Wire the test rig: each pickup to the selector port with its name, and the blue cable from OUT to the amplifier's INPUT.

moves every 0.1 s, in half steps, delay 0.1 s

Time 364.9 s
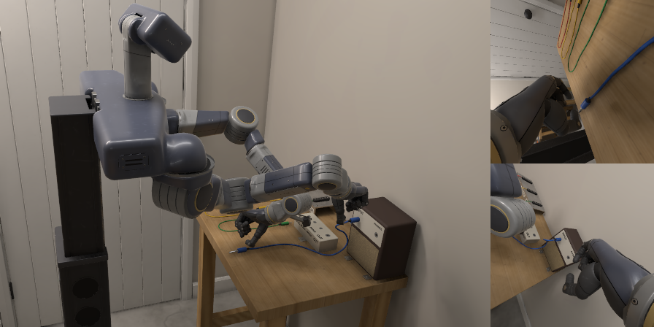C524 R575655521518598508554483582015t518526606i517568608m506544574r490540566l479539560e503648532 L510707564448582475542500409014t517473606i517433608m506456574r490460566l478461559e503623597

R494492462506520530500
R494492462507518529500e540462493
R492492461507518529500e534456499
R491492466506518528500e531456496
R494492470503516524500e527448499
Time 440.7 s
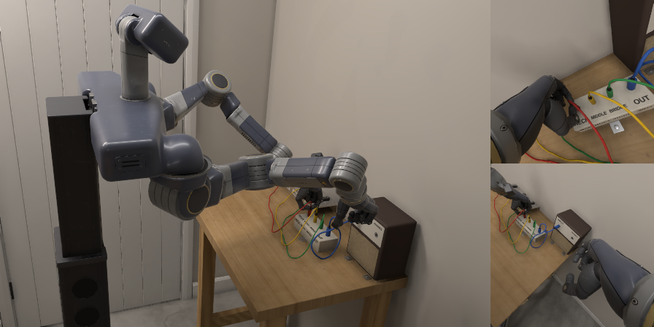C524 R571652508486598516574500568015t518526606i517568608m506544574r490540566l479539560e516630532 L567699608509599488411502454000t518464603i519445606m507456568r490460560l479460554e480605627

Le507534500
Lt501487496m500500497r500499498l500499498
hold
L489546495
L492540494m500499498r500499499l500499499
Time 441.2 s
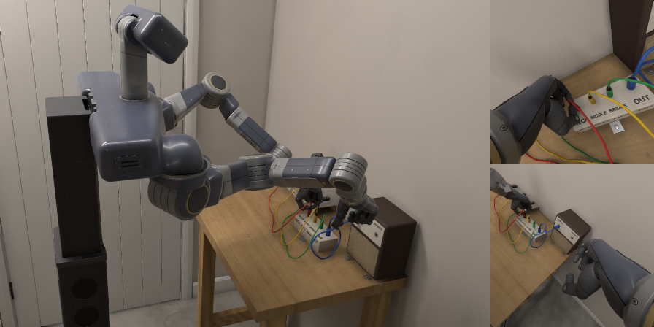C524 R571652508486598516574500568015t518526606i517568608m506544574r490540566l479539560e516630532 L567700608509599488411503454000t518464603i519445605m507456564r490459557l478459552e479606627

L492530494e501522503
L493514496e496520507
L496500495i503514494r499499499e494508506
L496492495e499502502
L496486495
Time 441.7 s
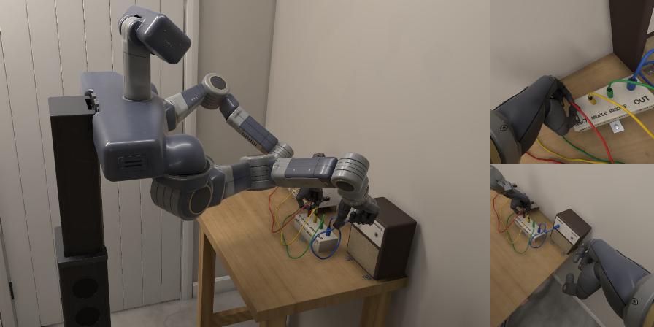C524 R572652509485598515574500568015t518526606i517568608m506544574r490540566l479539560e516630532 L567699608506599487411500454000t518464606i519446608m507455562r490458556l478458551e478606628

L496486495t502486492i503514491r500499500
Lt502486492
Lt502486492i503514491
hold
Lt503486492
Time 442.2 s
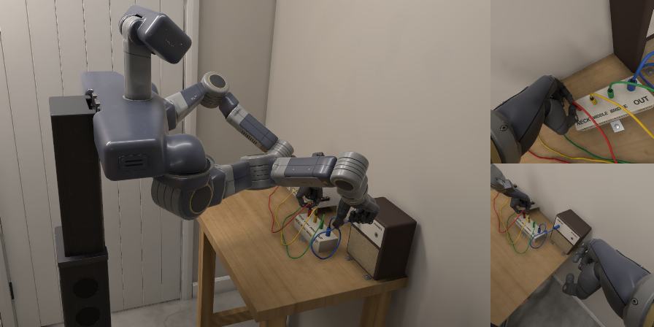C524 R572652509486598515574500568015t518526606i517568608m506544574r490540566l479539560e516630532 L566697608507599488411500454000t516462606i519447608m507455562r490457556l478458551e477605629

Lt503491495i502509493m500500502r500500501l500501501
Lt501503499i499494498m500501506r500501504l500500503
Lt500515501i497481499m500501509r500502508l501502507
L500500493t499517500i497477500m499499508r500502505l501502507
L499500497502500501500t500517501m499500507
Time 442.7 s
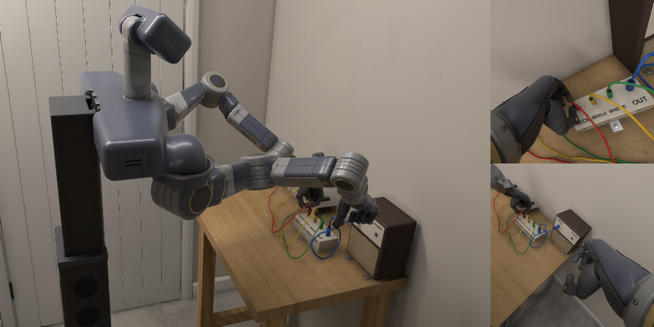C524 R572652508486598516574500567015t518526606i517568608m506544574r490540566l479539560e516630532 L567697607507599487411500454014t516473606i517432607m506456571r490459563l479460557e477605629

Lm500500504r500500502
Li500498500r500500502l500500501
Lt500501500r500500502
Lr500500502
L497498501
L495496504
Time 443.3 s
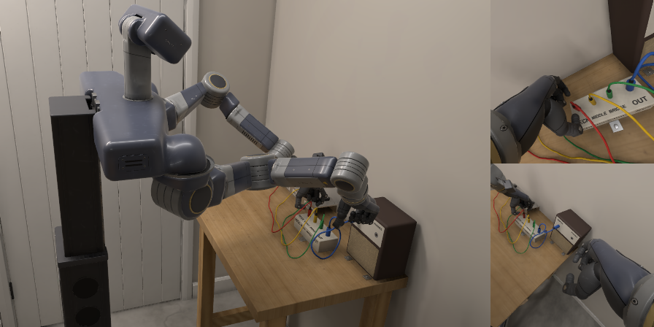C524 R572652509486598516574500568015t518526606i517568608m506544574r490540566l479539560e516630532 L567697607506599488411500454026t517482606i516424608m506456574r490459565l478461559e478605628

L492496509
L486494517497500498500
L482490527492500494500
L477484535487500494500e460496524
L472476539484500492500e449488526
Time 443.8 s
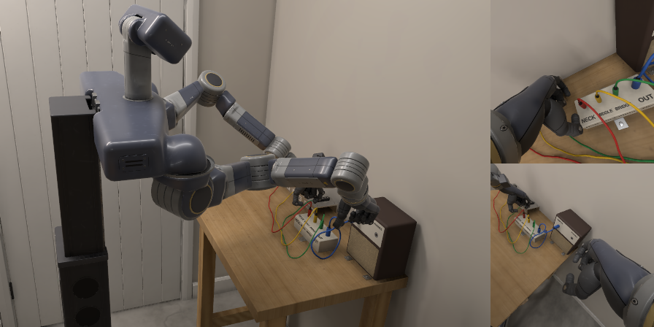C524 R572652509485598516574500568015t518526606i517568608m506544574r490540566l479539560e516630532 L564695612509598484411500454026t517482606i516424608m506456574r490459566l478461559e471604633

L469460537487500491500e446480524
L464448533490500493500e444474520
L461442530e438486521
L464444526e438502521
L471456519e451508516
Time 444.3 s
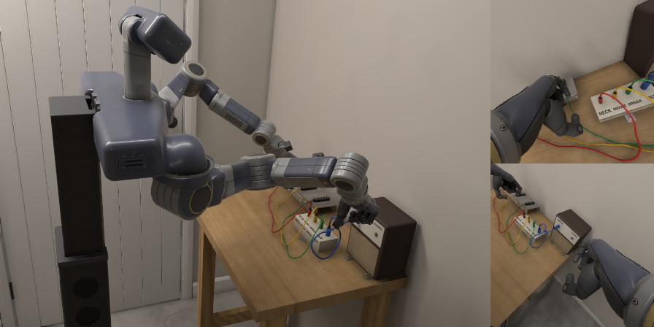C524 R572652509486598516574500568015t518526606i517568608m506544574r490540566l479539560e516630532 L555683622514596475411501454026t517482606i516424608m506456574r490459566l478461559e453600639

L481470511e469514511
L489484505e484512506
Le496506502
hold
hold
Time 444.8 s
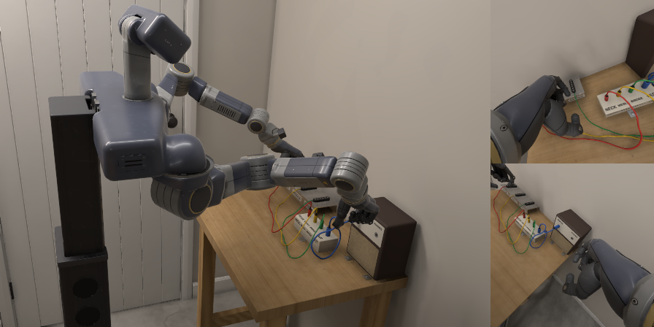C524 R572652509486598515574500568015t518526606i517568608m506544574r490540566l479539560e516630532 L551677625514596475411500454026t517482606i516424608m506456574r490459566l478461559e448601641

hold
hold
hold
L499498497
hold
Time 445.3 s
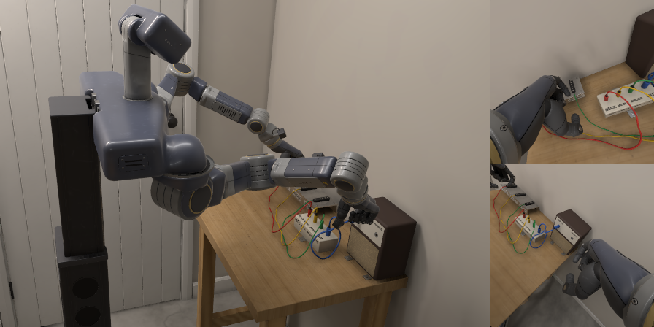C524 R572652509486598515574500568015t518526606i517568608m506544574r490540566l479539560e516630532 L551677625514596475411500454026t517482606i516424608m506456574r490459566l478461559e448601641

hold
hold
hold
hold
hold
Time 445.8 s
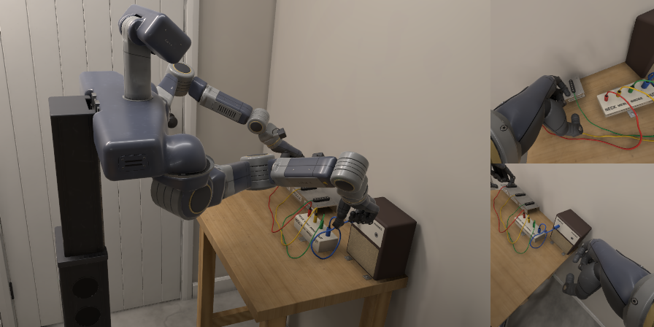C524 R572652509486598515574500568015t518526606i517568608m506544574r490540566l479539560e516630532 L551677625514596475411500454026t517482606i516424608m506456574r490459566l478461559e448601641

done
